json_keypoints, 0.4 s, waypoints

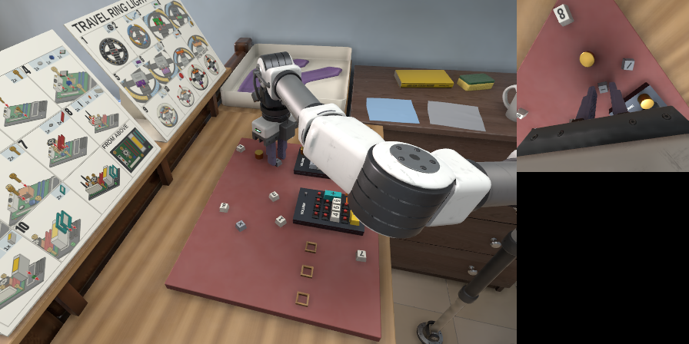R 753 -98 912, 0 1 -100, -51 -86 0, 24. Camera 606 467 1387, 25 -70 -67, -96 -29 -6
{"arm": {"points": [752.9, -98.2, 1031.8, 764.1, -78.5, 911.9, 741.7, -116.5, 911.7]}}

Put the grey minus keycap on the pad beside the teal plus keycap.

{"arm": {"points": [752.9, -98.1, 1023.8, 758.0, -88.8, 903.8, 747.8, -106.2, 903.7]}}
